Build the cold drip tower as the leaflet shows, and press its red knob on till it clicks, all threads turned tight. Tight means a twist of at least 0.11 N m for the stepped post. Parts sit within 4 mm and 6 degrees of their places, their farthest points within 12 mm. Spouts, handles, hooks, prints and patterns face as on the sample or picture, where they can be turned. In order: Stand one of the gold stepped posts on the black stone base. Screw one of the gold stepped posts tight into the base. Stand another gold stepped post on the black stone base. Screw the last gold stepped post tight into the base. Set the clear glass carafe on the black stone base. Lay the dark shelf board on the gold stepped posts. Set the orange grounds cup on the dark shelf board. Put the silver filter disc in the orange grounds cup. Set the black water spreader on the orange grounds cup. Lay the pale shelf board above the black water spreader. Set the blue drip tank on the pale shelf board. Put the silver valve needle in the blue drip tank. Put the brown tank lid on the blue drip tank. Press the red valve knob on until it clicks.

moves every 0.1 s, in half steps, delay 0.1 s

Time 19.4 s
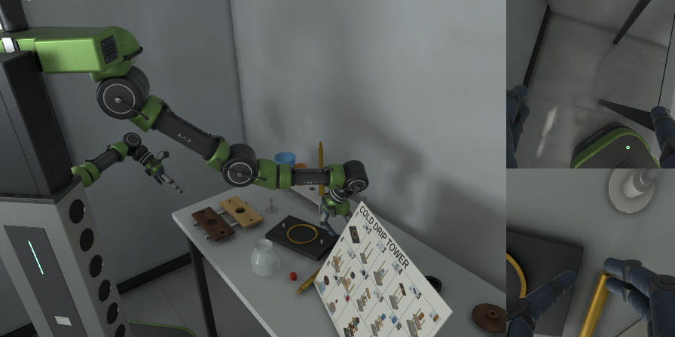C529 R550729542512599503593489465030t500476646i512523646m488523646e476651531 L390731645535591522566493425126t500575645i512426647m488426647e312679573

R498498476498422496500
R498496476498422496500
R496496477498422496500
R496494477499422498500
R496494480501422497500
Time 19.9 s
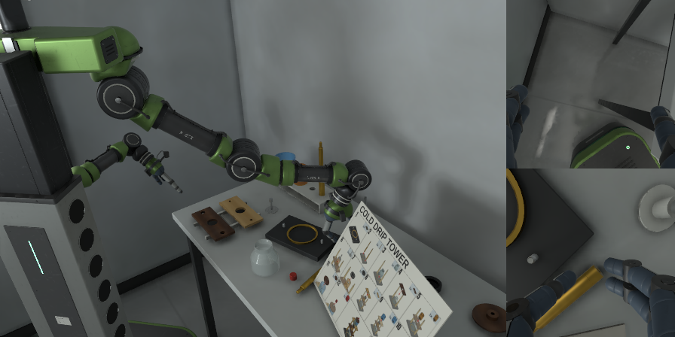C529 R551730537511599509596487524030t500476646i512523646m488523646e478649531 L390731645535591522566493425126t500575645i512426647m488426647e312679573

R494494481501420497500
R492494482500420496500
R491496480500422496500
R491494480500422496500
R491496480501422497500
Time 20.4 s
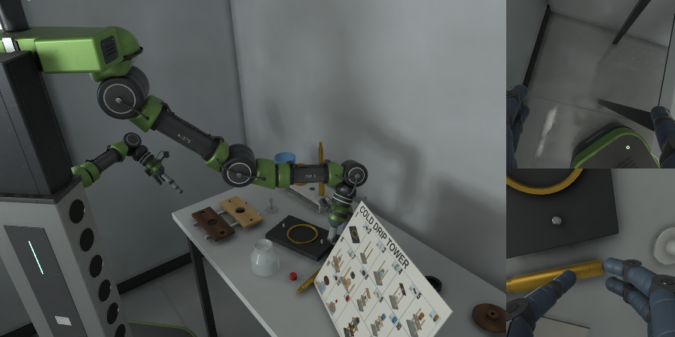C529 R550729534507599514573485567030t500476646i512523646m488523646e473654532 L390731645534591522566493425126t500575645i512426647m488426647e312679573

R492496482501422497500
R492494482501422497500
R492494482500422496500
R490494482501422497500
R490494485501422497500
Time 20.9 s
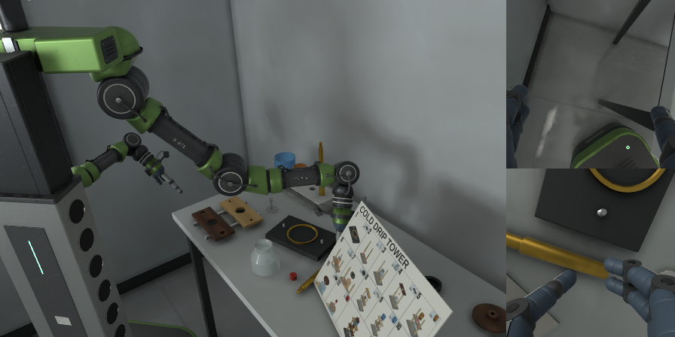C529 R549728530500599517521483596030t500476646i512523646m488523646e466661531 L390731645534591522566493425126t500575645i512426647m488426647e312679573

R490496485503422496500
R488496486504422498500
R488496486504422498500
R488494486504424498500
R488494486504428498500
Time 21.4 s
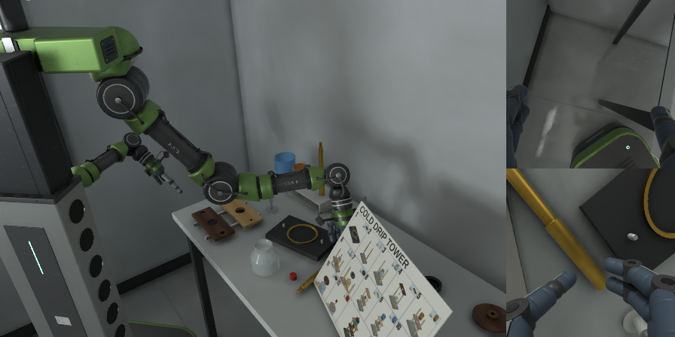C529 R547728527493598517472482594030t500476646i512523646m488523646e459666530 L390731645534591522566493425126t500575645i512426647m488426647e312679573

R491494487503436496500
R492496490501450497500
R494496494501464497500
R495498496
hold
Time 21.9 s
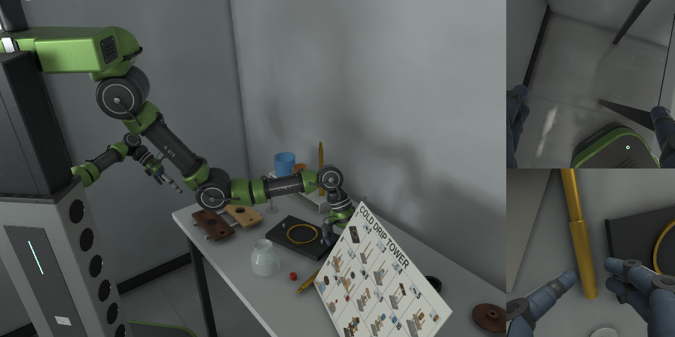C529 R545727525487598514433481572030t500476646i512523646m488523646e454670528 L390731645535591522566493425126t500575645i512426647m488426647e312679573

hold
R499498498500498500500
hold
hold
hold
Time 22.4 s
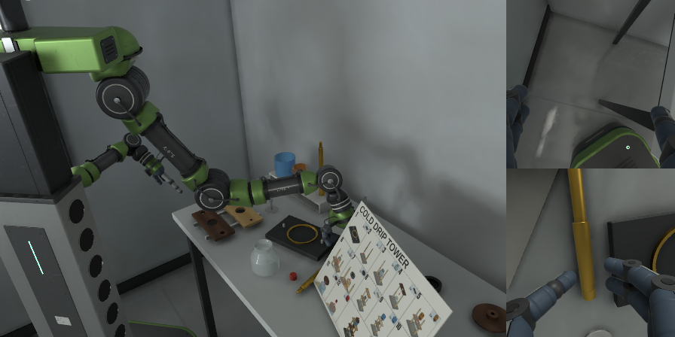C529 R545727525486598513429481567030t500476646i512523646m488523646e453670528 L390731645535591522566493425126t500575645i512426647m488426647e312679573

R497512499
R496526500
R496536502501502502500
R496538502
R498534501
R497530499
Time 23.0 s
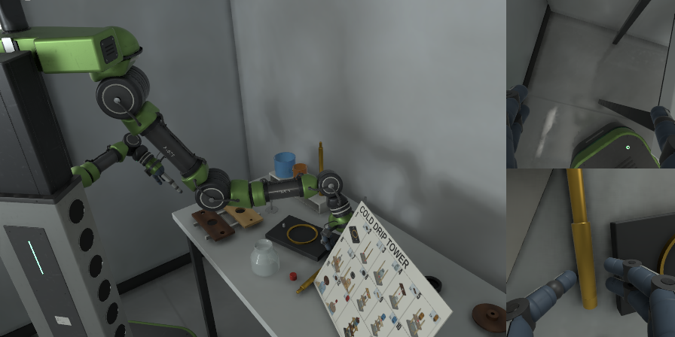C529 R545732525486598513429481568030t500476646i512523646m488523646e454670528 L390731645535591522566493425126t500575645i512426647m488426647e312679573

R497524499
R497520499
R497514499
hold
hold
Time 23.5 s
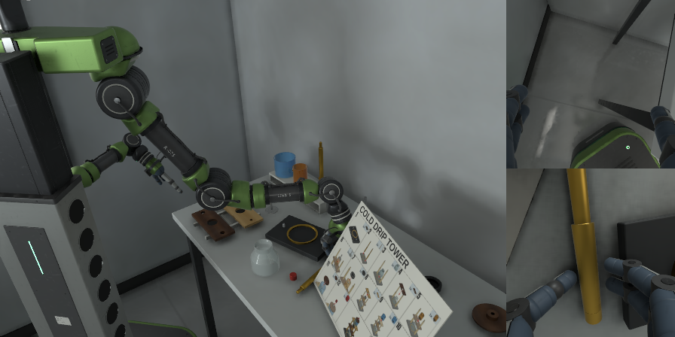C529 R545737525486598513429481568029t500477645i512523646m488523646e454669528 L390731645535591522565493425126t500575645i512426647m488426647e312679573

Rt500504500i500496500m500496500
Rm500495500
Rt500504500i500496500
Rt500504500i500496500m500495500
Rt500504500i500496500m500495500
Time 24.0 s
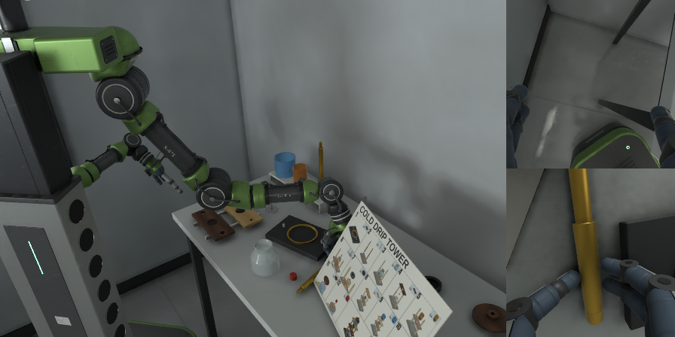C529 R545738525486598513429481568022t500480645i512519646m488519646e454669528 L390731645534591522565493425126t500575645i512426647m488426647e312679573

Rt500501500i500496500m500495500
Ri500499500m500499500
Rt500512495i500491497m500490496
Rt500524488i500482492m500482492
Rt500532482i500476488m500475488
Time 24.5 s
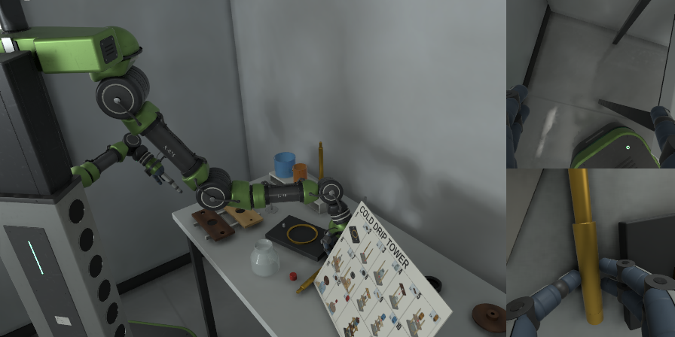C529 R545738525486598513429481568018t500482645i512517647m488517647e454669528 L390731645535591522566493425126t500575645i512426647m488426647e312679573

Rt500530483
Rt500529484i500476489m500475488
Rt500528485
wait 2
R497492499
R497482499
R499472498
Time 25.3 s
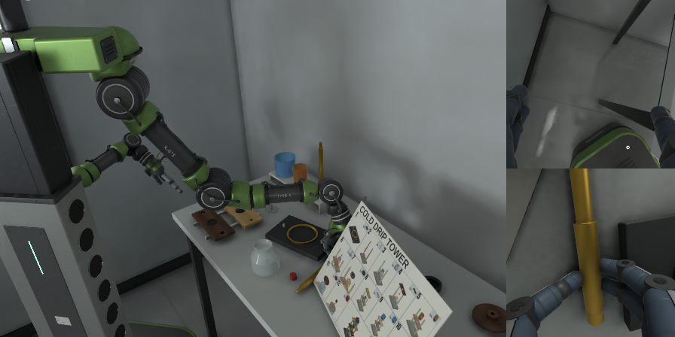C529 R545738525486598513429480568015t500485643i512516646m488516646e454669528 L390731645535591522566493425126t500575645i512426647m488426647e312679573

R499464498
R499464498
R499468498
R499478498
R499486498
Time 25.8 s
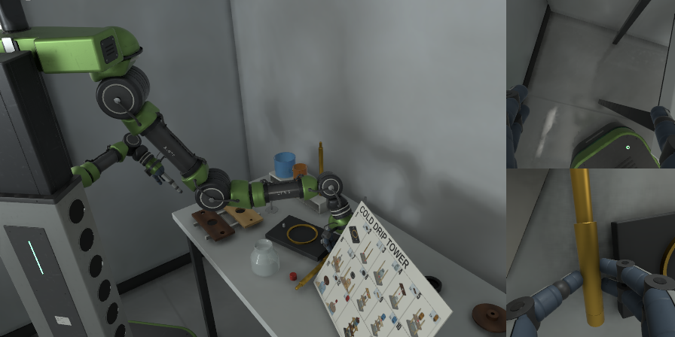C529 R545732525486598513429481568015t500485643i512516646m488516646e454670528 L390731645535591522566493425126t500575645i512426647m488426647e312679573

hold
hold
hold
R499490510498506501500
R500482521496514502500
R509468536495526503500
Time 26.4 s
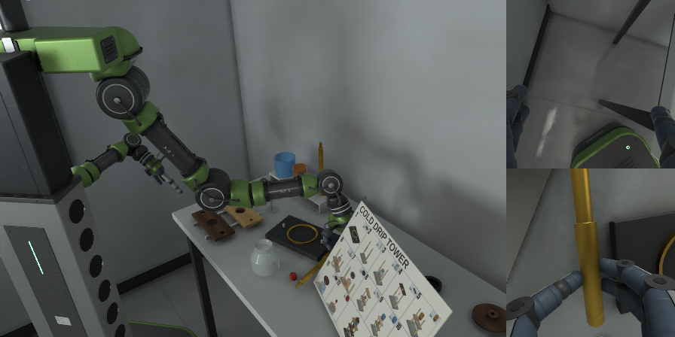C529 R545731526486598513430480568015t500485643i512516646m488516646e454670528 L390731645534591522566493425126t500575645i512426647m488426647e312679573

R516458546494538506500
R523450549494546506500
R523448549497548506500
R519454542500548504500t500527486i500475488m500474488
R513460536505548504500
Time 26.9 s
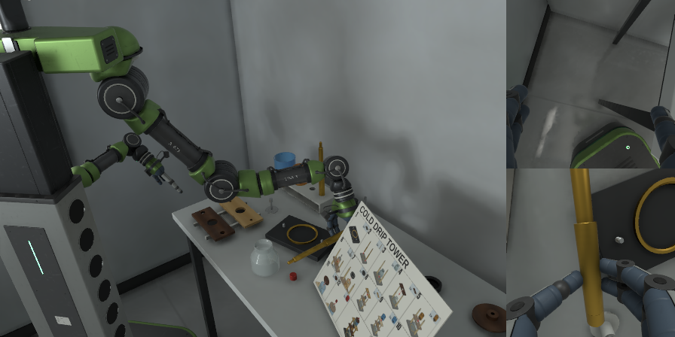C529 R548724534486598514450481584015t500485643i512516646m488516646e461665533 L390731645534591522566493425126t500575645i512426647m488426647e312679573

R506470524511548503500
R501478513516546500500
R497484506521544497500
R492490502526544497500
R488492500528542496500
